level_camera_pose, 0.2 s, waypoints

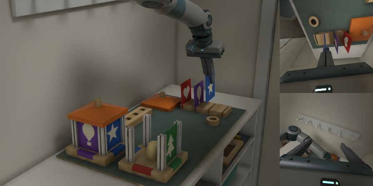R 236 -45 1246, -85 50 17, 20 0 98, 128. L 265 435 1359, 25 92 29, -85 7 51, 2. Camera 577, 0 34 94, 100 1 0
R559489561415550517520500598128 L566609590525592529415507551002

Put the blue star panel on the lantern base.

R559489561415550518520500598128 L552595571524592529415506552000
